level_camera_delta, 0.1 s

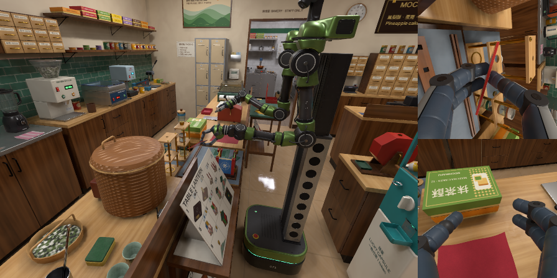R 89 472 1618, -74 53 42, 41 -14 90, 65, tips 0 -42 145, 12 41 146, -12 41 146. L -32 513 1057, -81 58 -2, -55 -76 35, 0, tips 0 7 144, 12 -5 145, -12 -9 145. Base. Camera 1611, 1 42 91, 100 -1 0

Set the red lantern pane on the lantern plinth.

R500500500500500500501t500500500i500500500m500500500 L553480510488542505500t500481489i500516492m500516493 B500500500
